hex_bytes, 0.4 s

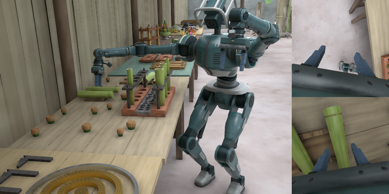R -341 507 1952, -7 96 -25, -16 -26 -95, 56. L 345 275 1247, -13 98 -12, -76 -2 65, 77. Base. Camera 1350, -1 30 95, 100 5 0

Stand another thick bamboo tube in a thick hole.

7D37D08287F482E8697E18008008008008008004DD800800800
